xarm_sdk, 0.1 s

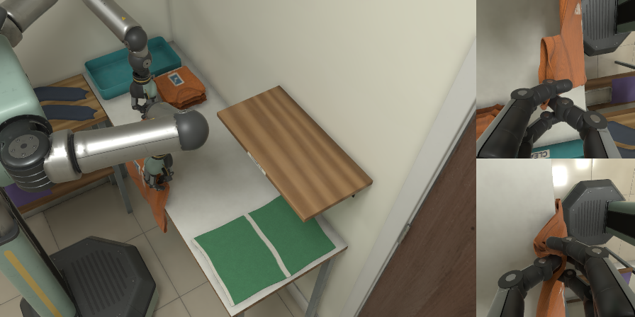R 384 -97 844, -12 0 -99, -99 0 12, 0, tips 0 -1 140, 23 -2 142, 0 15 148, -23 -2 141. L 461 161 919, -9 -1 -100, -97 24 8, 0, tips 0 -3 141, 23 11 140, 0 -16 150, -23 9 141. Base. Camera 120 -1015 2130, 33 53 -78, 85 -52 1
right.set_servo_cartesian([383.6, -96.7, 843.8, 173.1, -0.3, -90.1])
right.set_gripper_position(0)
right.move_thumb(0.0, -1.0, 140.1)
right.move_index(23.0, -2.1, 142.0)
right.move_middle(0.0, 15.3, 148.2)
right.move_ring(-23.0, -2.5, 141.3)
left.set_servo_cartesian([461.0, 160.8, 919.4, 175.2, -1.9, -103.6])
left.set_gripper_position(0)
left.move_thumb(0.0, -2.9, 141.2)
left.move_index(23.0, 10.8, 140.1)
left.move_middle(0.0, -16.1, 150.0)
left.move_ring(-23.0, 9.1, 140.6)
base.move(0.0, 0.0, 0.0)

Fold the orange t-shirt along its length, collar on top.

right.set_servo_cartesian([397.5, -97.1, 840.0, 174.9, -0.2, -90.1])
right.move_thumb(0.0, 12.6, 131.5)
right.move_index(23.0, -4.1, 141.0)
right.move_middle(0.0, -5.7, 139.8)
right.move_ring(-23.0, -3.6, 140.8)
left.set_servo_cartesian([484.1, 161.8, 908.5, 176.9, -1.4, -101.7])
left.move_thumb(0.0, -19.0, 130.2)
left.move_index(23.0, 11.5, 139.3)
left.move_middle(0.0, 9.5, 139.3)
left.move_ring(-23.0, 9.2, 140.6)
